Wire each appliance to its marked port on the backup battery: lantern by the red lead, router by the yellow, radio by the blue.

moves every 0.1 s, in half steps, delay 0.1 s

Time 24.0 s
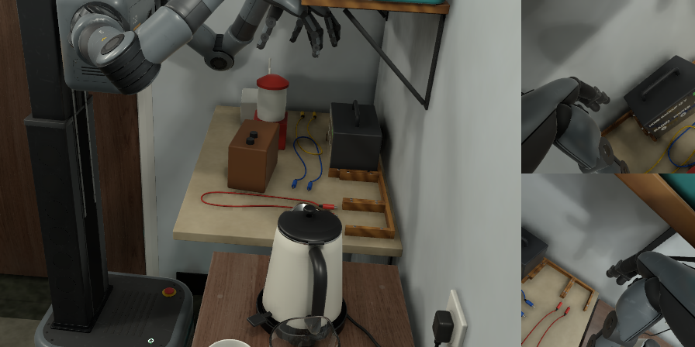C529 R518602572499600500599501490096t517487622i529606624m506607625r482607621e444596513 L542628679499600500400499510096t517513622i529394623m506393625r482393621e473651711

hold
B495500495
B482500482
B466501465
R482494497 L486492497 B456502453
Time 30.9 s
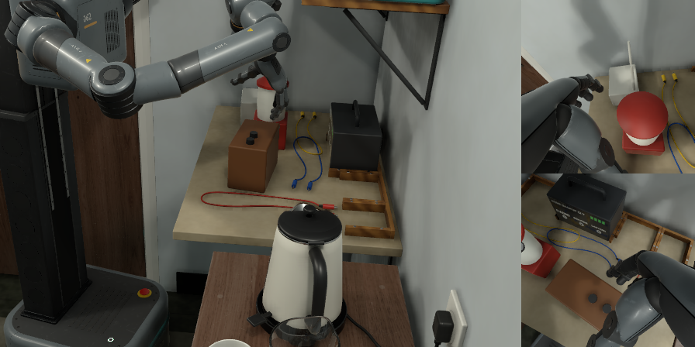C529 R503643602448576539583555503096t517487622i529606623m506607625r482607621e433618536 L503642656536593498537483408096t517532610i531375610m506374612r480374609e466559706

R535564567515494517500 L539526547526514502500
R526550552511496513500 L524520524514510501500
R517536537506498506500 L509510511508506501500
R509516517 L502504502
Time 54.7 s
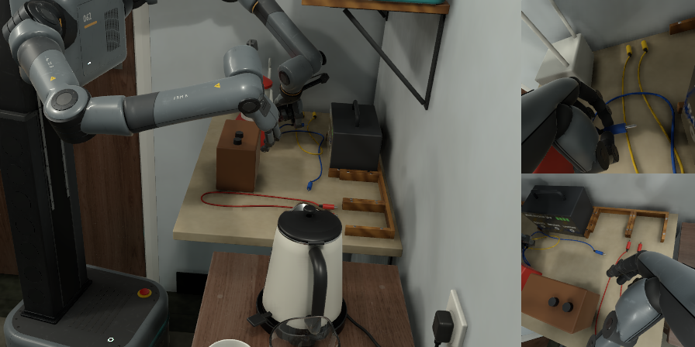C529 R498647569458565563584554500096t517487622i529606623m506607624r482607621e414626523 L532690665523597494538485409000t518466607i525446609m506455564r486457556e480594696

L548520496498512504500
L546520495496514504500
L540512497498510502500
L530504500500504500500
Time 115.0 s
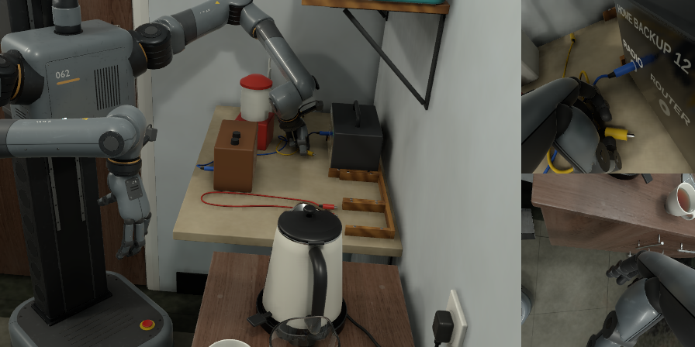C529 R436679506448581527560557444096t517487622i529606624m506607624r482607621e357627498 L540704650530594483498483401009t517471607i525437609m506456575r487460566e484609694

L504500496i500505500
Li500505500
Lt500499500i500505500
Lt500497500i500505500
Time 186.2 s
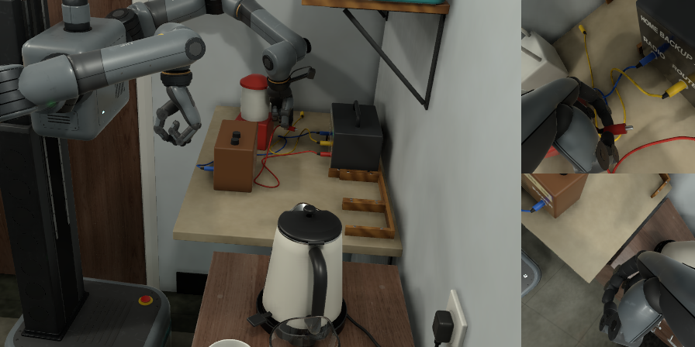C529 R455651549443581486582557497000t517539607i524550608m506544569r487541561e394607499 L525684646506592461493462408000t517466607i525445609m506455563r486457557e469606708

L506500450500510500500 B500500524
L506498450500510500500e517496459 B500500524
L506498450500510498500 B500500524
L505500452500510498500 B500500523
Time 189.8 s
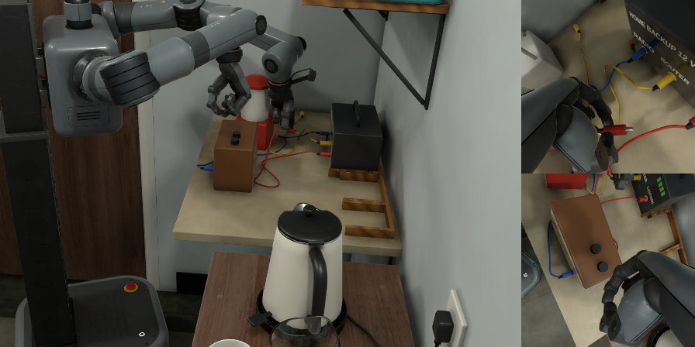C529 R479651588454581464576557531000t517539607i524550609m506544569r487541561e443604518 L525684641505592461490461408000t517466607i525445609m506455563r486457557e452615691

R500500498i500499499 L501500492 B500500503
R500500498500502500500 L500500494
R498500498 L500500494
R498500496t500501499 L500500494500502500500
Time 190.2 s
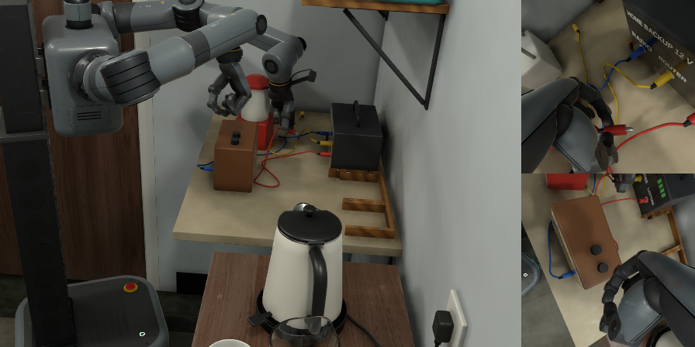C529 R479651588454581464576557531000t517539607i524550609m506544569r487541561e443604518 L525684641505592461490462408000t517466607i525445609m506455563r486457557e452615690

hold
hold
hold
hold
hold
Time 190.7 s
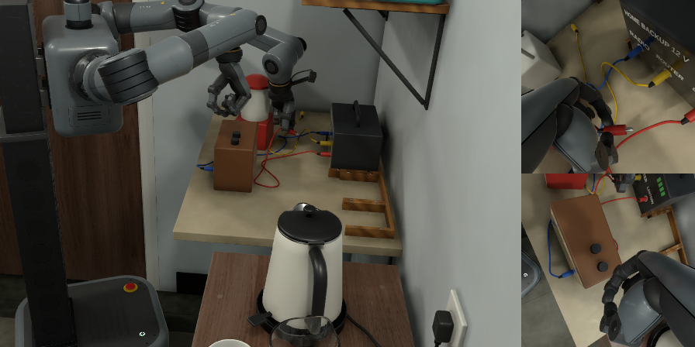C529 R479651587454581464576557531000t517539607i524550609m506544569r487541561e443604518 L526684640504592461489462408000t516466607i525445609m506455563r486457557e452615689

Rt501502500i500498499r500498505
Rr500500508
Rr500501508
Rt501502499i500498499r500502508
Rr500502508
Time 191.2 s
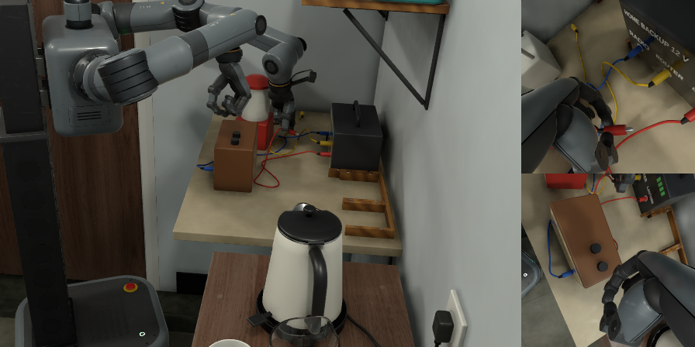C529 R479651587454581464576557531000t517539607i524550609m506544569r487541569e443604518 L526684640504592461489462408000t516466607i525445609m506455563r486457557e452615689

Rr500503508
Rr500503508
R500500502r500504508 L500500502
Rr500505508
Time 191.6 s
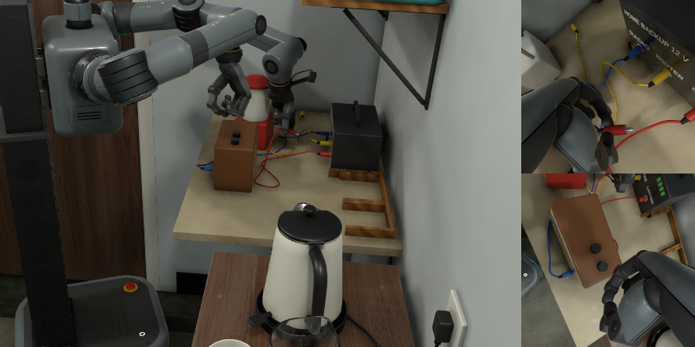C529 R479651587454581464576557531000t517540607i524550609m506544569r487545581e443604518 L526684640504592461489462408000t516466607i525445609m506455563r486457557e452615689

Rr500505508
Rr500506508
Rr500507508
Rr500507507 L500494498498496502500
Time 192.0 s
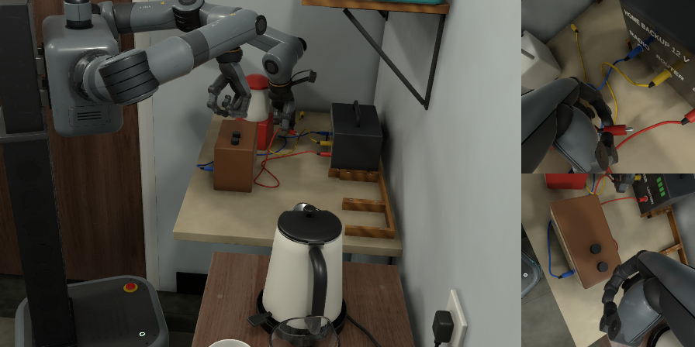C529 R479651588454581464576557531000t517540607i524550609m506544569r486550590e443604518 L526684640504592461489462408000t516466607i525445609m506455563r486457557e452615690

Rr500505506 L507474490487478509500
Rr500503505 L511454483477460516500
Rr500502505 L501452482483446513500
Rr500501504 L489458485496436506500
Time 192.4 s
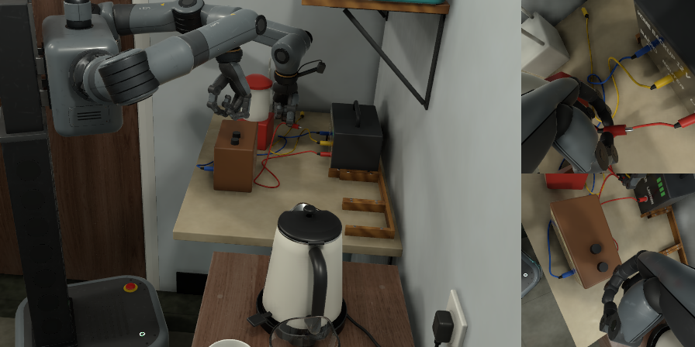C529 R479651588454581464576557531000t517540607i524550609m506544569r486557597e443604518 L527677637507588452512452413000t516466607i525445609m506455563r486457557e452617686

Rr500501504 L475466488510434499500
Rr500502504 L463476491520436495500
Rr500502504 L452486495529438494500
Rr500502504 L444490498532440496500
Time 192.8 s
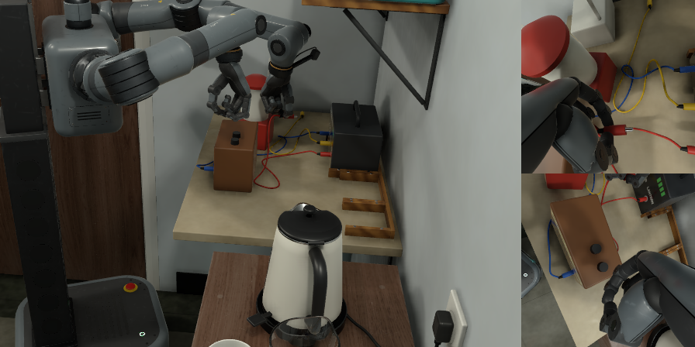C529 R479651588454581464576557531000t517540607i524550609m506544569r486558603e443604518 L521671636528591469552459426000t516466607i525445609m506455563r486457557e452613683

Rr500502504 L425494507528446500500
Rr500502504 L407498515520456505500
Rr500502504 L394502530503484512500
Rr500502504 L389506542489512517500
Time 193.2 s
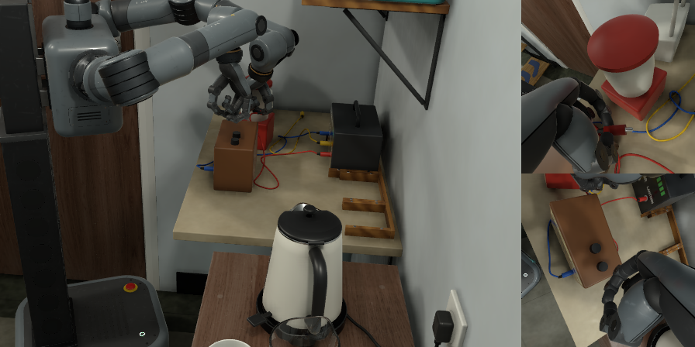C529 R479651587454581464576557531000t517540607i524550609m506544569r486562609e443604518 L501670639531595496577472442000t516466607i525445609m506455563r486457557e450608689

Rr500503504 L394516556497532516500
R498498504r500503504 L403528563514546507500e475476570
R497492516502498498500r500504504 L419540564534548496500e476454526
R495486536502496496500r500504503 L433550567547544489500e484452493
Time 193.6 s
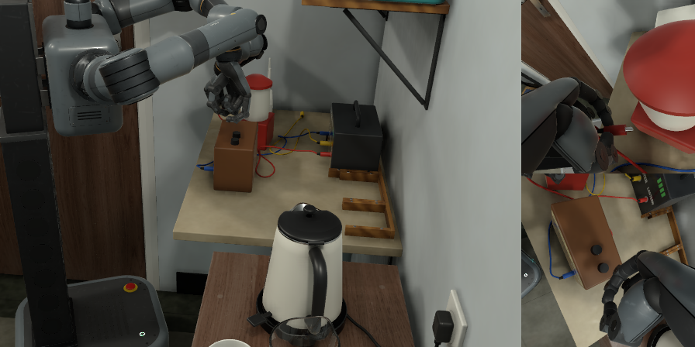C529 R479651589454581464576557531000t517540607i524550609m506544569r486565613e443604518 L481675651526596494561479423000t516466607i525445609m506455563r486457557e446604704

R493476568506494494500r500504503 L443558572547540489500
R491464600511490493500r500504503 L448564576540538495500
R491460618513488489500r500503503 L455560573530532500500
R495460620519488485500r500503503 L462548559520524503500
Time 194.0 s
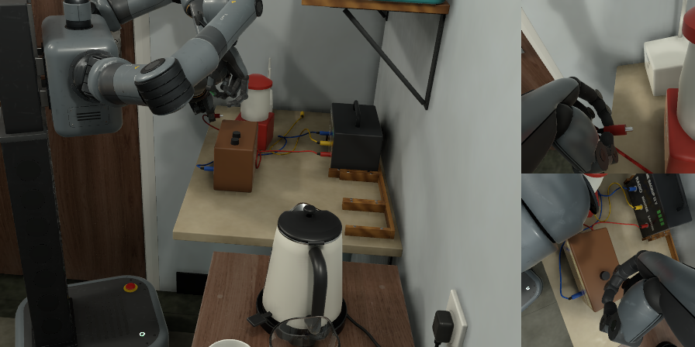C529 R478643609462587468577549541000t517540607i524550609m506544569r485570618e465611529 L468689669534592517532506405000t516466607i525445609m506455563r486457557e445598703

R506462615531492484500r500504503e560504563 L471532540512516505500
R520468610541498483500e535500541 L482518521506508504500
R539476601552508480500e517508517 L492508505
R555484596556512478500
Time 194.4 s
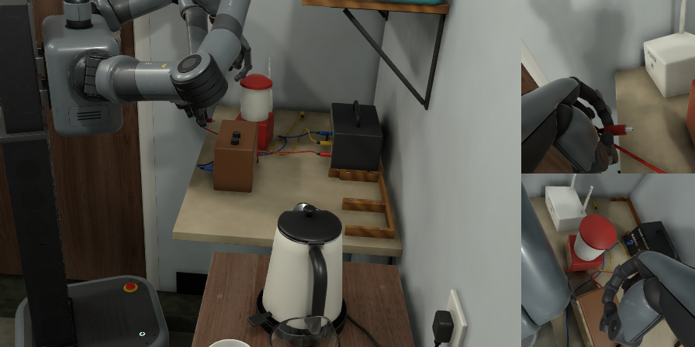C529 R481637632473596488580529552000t517540607i524550609m506544569r485574621e474612539 L464694675534592520524512404000t516466607i525445609m506455563r486457557e445599704

R572492591541502481500 L500500500500500502500
R582498588517488485500
R578508584487472491500
R567520577466462496500
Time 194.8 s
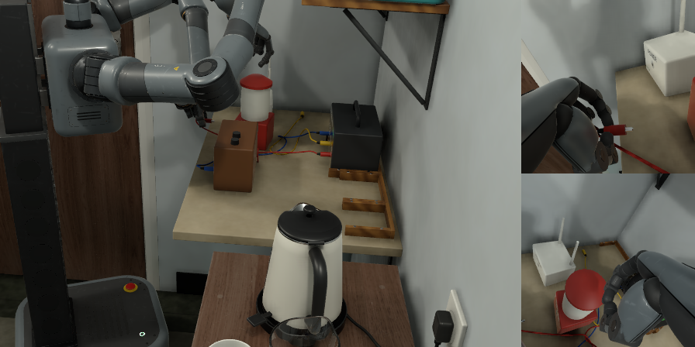C529 R497636652484598508580508559000t517540607i524550609m506544569r485574621e480616547 L464694674533592520524512404000t516466607i525445609m506455563r486457557e445599704

R540534551468468498500
R518542521478482498500
R506530500490492499500
R503510492
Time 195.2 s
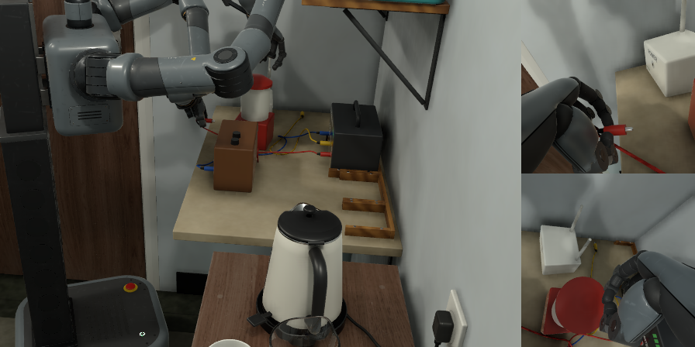C529 R504643661485598485567521571000t517540607i524550609m506544569r485574621e487616566 L464694675533592520524512404000t516466607i525445609m506455563r486457557e445599704

L500500498
hold
hold
R500500502
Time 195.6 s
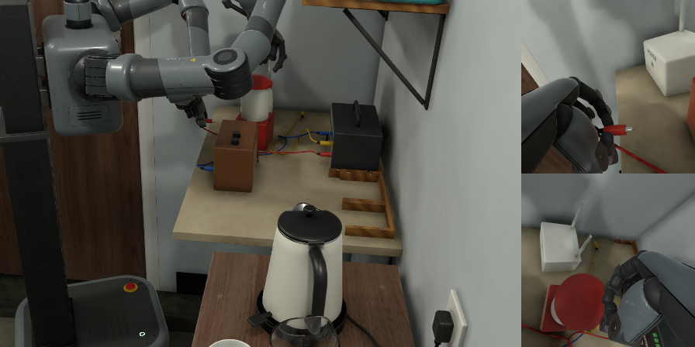C529 R504643660486598485567521571000t517540607i524550609m506544569r485574621e487617565 L464694675533592520524512404000t516466607i525445609m506455563r486457557e445599704

hold
Lt506483493i499518485
L500500502
hold
hold
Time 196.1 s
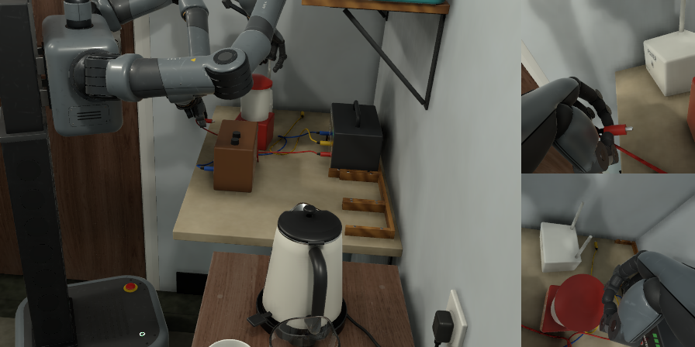C529 R504643661486598485567521571000t517539607i524550609m506544569r485574621e487617566 L464694675533592520524512404000t517466608i525445609m506455563r486457557e445599704

hold
hold
hold
hold
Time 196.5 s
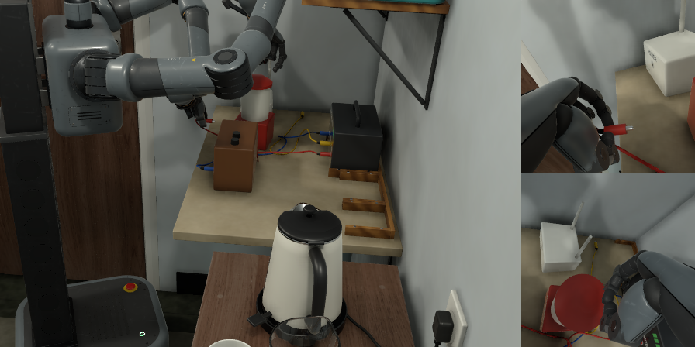C529 R504643661486598485567521571000t517540607i524550609m506544569r485574621e487617566 L464694675533592520524512404000t517466608i525445609m506455563r486457557e445599704

R500502498
R500506496
R500510496500502500500
R498512496
R498510498
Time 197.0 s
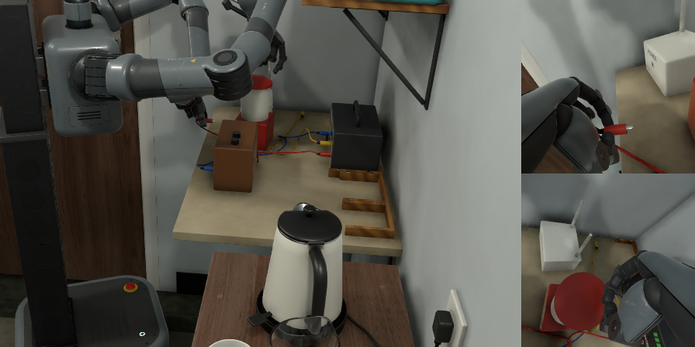C529 R505645660485598485568521571000t517540607i524550609m506544569r485574621e487617565 L464694675533592520524512404000t518466608i525445609m506455563r486457557e445599704

R500510498500502500500
R500510498
R500510498
R500510498
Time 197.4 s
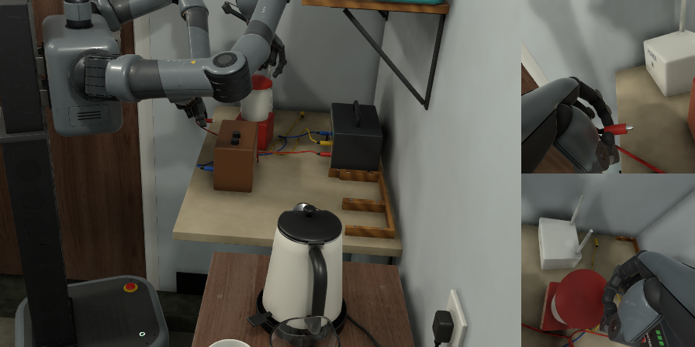C529 R504647659485598485568521570000t517540607i524550609m506544569r485574621e487618564 L464694675533592520524512404000t518466608i525445609m506455563r486457557e445599704

R500512500
R500512500
R500510500
R500510500500502498500
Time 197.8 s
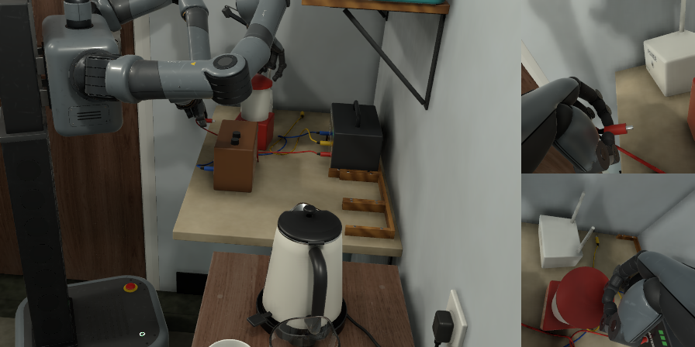C529 R504650659485598485568521570000t517540607i524550609m506544569r485574621e487619563 L464694675533592520524512404000t518466608i525445609m506455563r486457557e445599704

R500510500
R500510500500500500500
R500512500
R498512500
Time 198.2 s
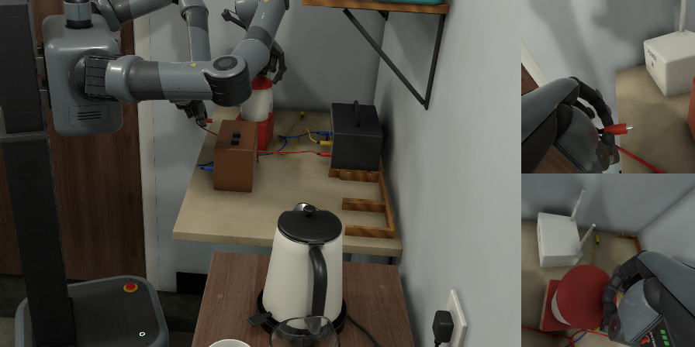C529 R505652659486598485569520569000t517540607i524550609m506544569r485574621e487620563 L464694675533592520524512404000t518466608i525445609m506455563r486457557e445599704

R500500500i500498499
hold
hold
R498500500
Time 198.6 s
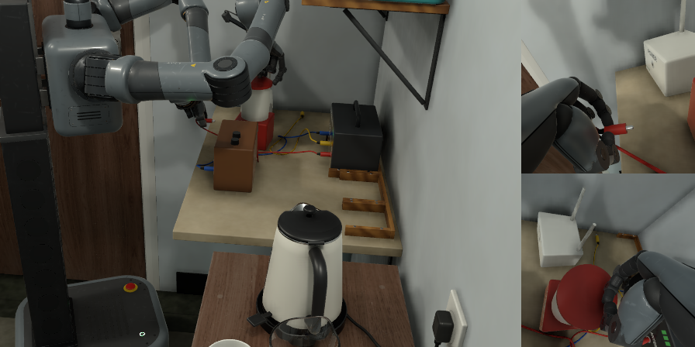C529 R505652659486598485569520570000t517540607i524550609m506544569r485574621e487620563 L464694675533592520524512404000t518466608i525445609m506455563r486457557e445599704

hold
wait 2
R500504500
R500510500
R500516498
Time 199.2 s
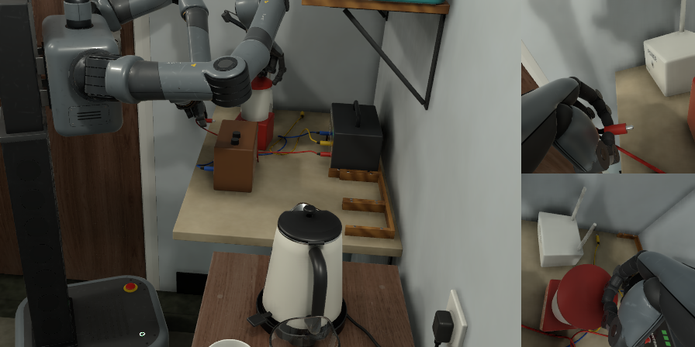C529 R505652659486598485569520570000t517540607i524550609m506544569r485574621e487620563 L464694675533592520524512404000t518466608i525445609m506455563r486457557e445599704

R500520498
R500526498
R500530498
R500532498
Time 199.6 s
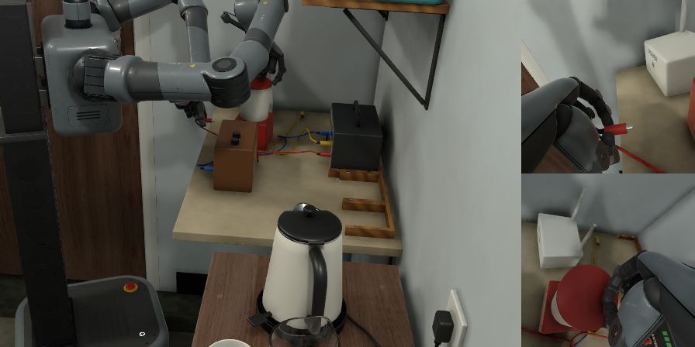C529 R504653660487598487569519570000t517540607i524549608m506544569r485574621e487621562 L464694675533592520524512404000t518466608i525445609m506455563r486457557e445599704

R500534496
R502534496
R502536496
hold
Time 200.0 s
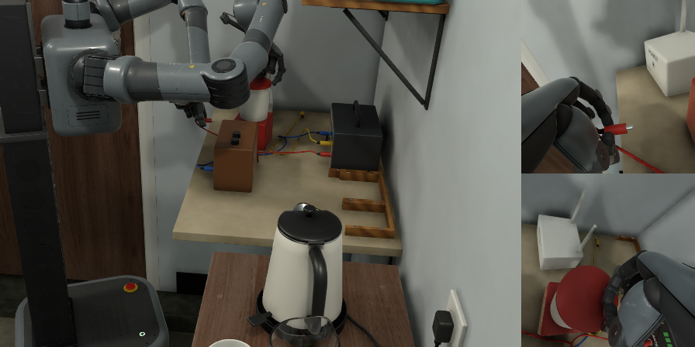C529 R504653660487598488569517570000t516538607i524548607m506544569r485574621e487621562 L463694675533592520524512404000t518466608i525445609m506455563r486457557e445599704

hold
R504538494
hold
R506538494
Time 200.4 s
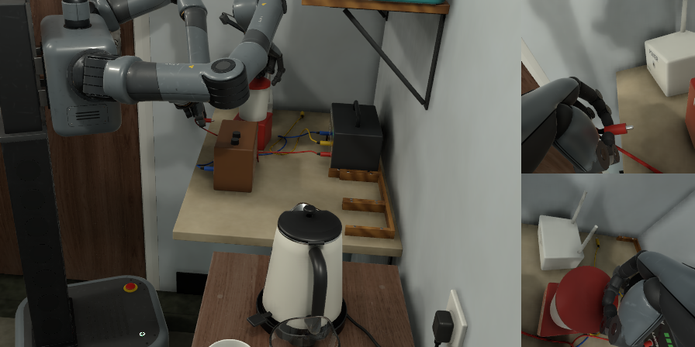C529 R504653660487599488569517570000t516537607i524547606m506544569r485574621e487621562 L463694675533592520524512404000t518466608i525445609m506455563r486457557e445599704

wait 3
R508540495
Lt504483492
hold
hold
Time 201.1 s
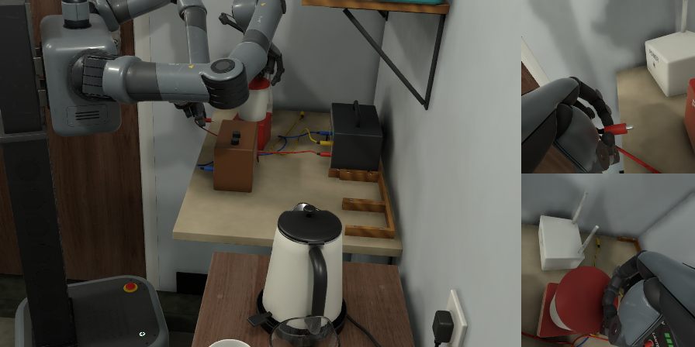C529 R503653660488599489569517571000t516536607i524546606m506544569r485574621e487621562 L463694675533592520524512404000t518466608i525445609m506455563r486457557e445599704

hold
hold
hold
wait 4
L528504496500506502500
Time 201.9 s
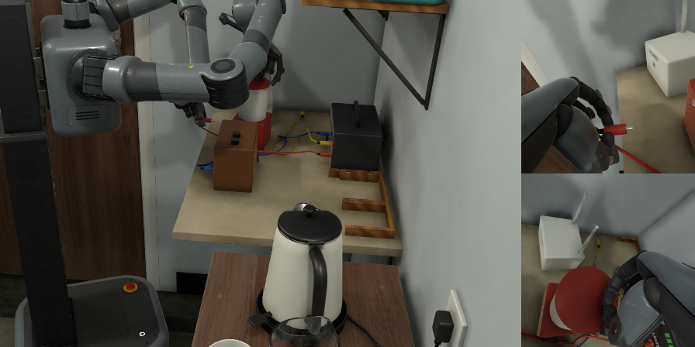C529 R503653660488599489569517571000t516536607i524546606m506544569r485574621e487621562 L463694675533592520524512404000t517466608i525445609m506455563r486457557e445599704

L551504492500512502500
L561506488502516502500
L561506488502516502500
L551504490500510502500
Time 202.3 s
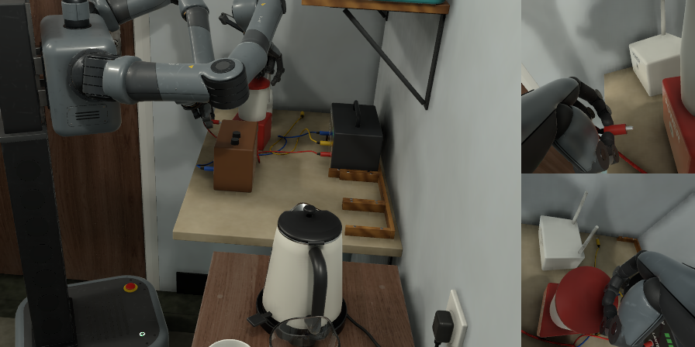C529 R503653660488599489569517571000t516536607i524546606m506544569r485574621e487621562 L471694673534592518516513402000t517466608i525445609m506455563r486457557e445600703

L539504493500506502500
L528504496
L520502499
L514502499
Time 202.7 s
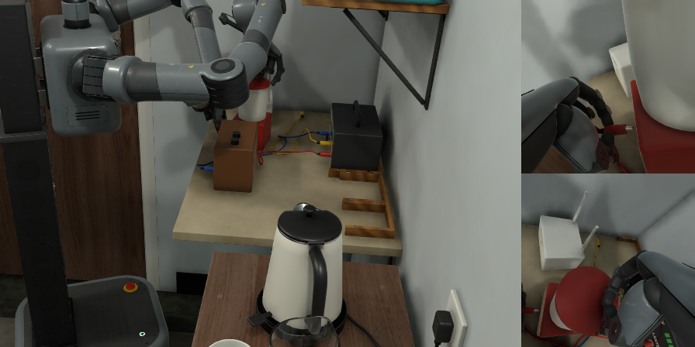C529 R503653660488599489569517571000t516536607i524546606m506544569r485574621e487621562 L479695671534593517511514402000t517466608i525445609m506455563r486457557e446600701

L512504499
L512504501
L512504501
hold
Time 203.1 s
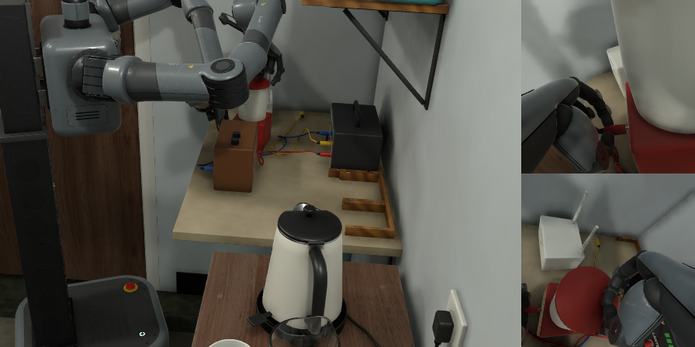C529 R503653660488599489569517571000t516536607i524546606m506544569r485574621e487621562 L480695671534593517511514402000t517466608i525445609m506455563r486457557e446601700

hold
L510502499
L514502497
L516502497
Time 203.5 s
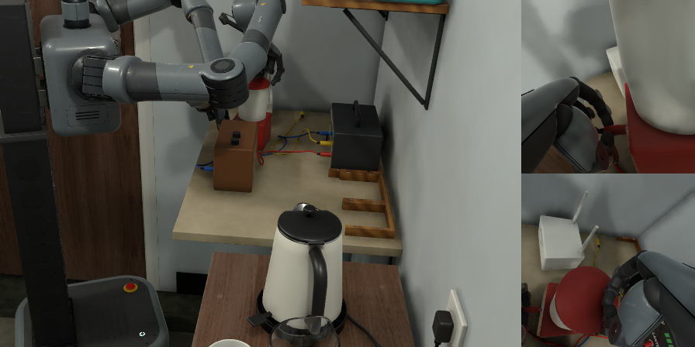C529 R503653660488599489569517570000t516536607i524546606m506544569r485574621e487621562 L480694671534593517511514402000t517466608i525445609m506455563r486457557e446601700

L516502497
R508538495 L516502497
L518502495
L520502495
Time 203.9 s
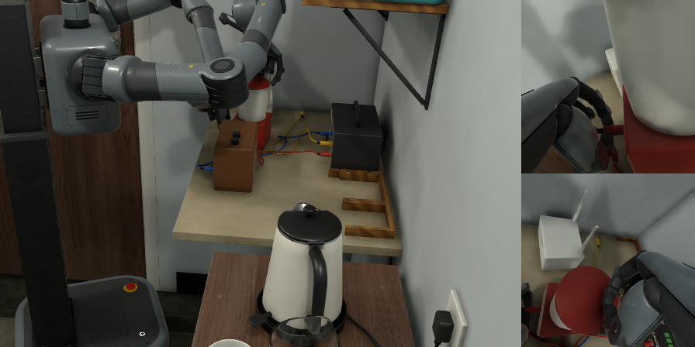C529 R503653660488599488569517570000t516536607i524546606m506544569r485574621e487621562 L481694670534593517511514402000t516466608i525445609m506455563r486457557e447601700

L520502495
hold
hold
hold
hold
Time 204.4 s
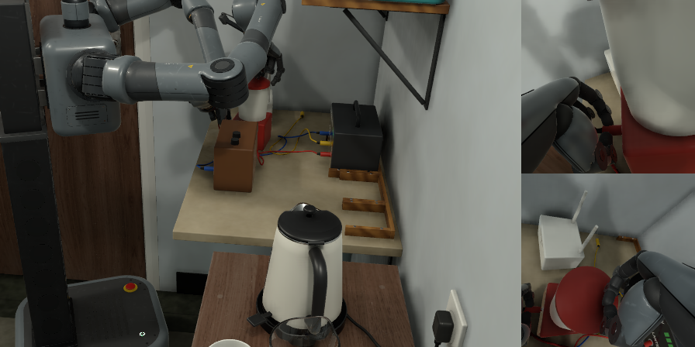C529 R504653660488599488569517570000t516536607i524546606m506544569r485574621e487621562 L482694670534593517511514402000t515465607i525445609m506455563r486457557e447601700

L516504497
L516506497
L516506497
L516506497
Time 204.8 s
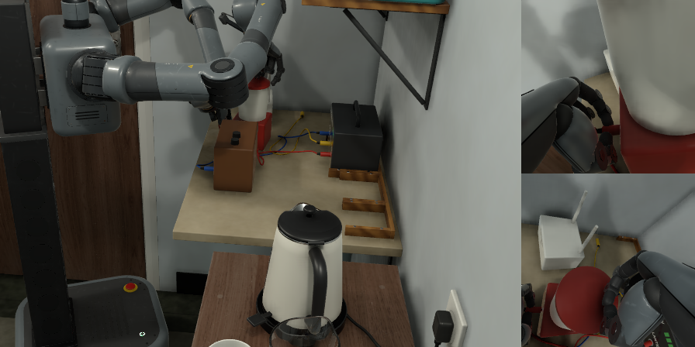C529 R504653660488599488569517570000t516536607i524546606m506544569r485574621e487621562 L482695670534593517511514402000t515465607i525445609m506455563r486457557e447601700

hold
hold
L514504499
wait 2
R510534495
R513528493
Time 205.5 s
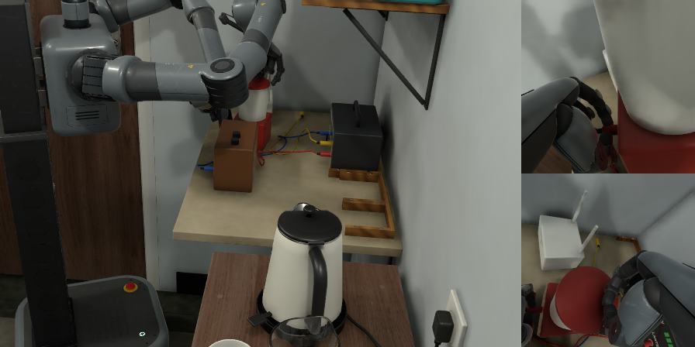C529 R504653660488599488569517570000t516536607i524546606m506544569r485574621e487621562 L483695670534593517511514402000t515465607i525445609m506455563r486457557e447601699

R517520493
R523512492 L514504497
R527506492 L516504497
R525496494 L518504497
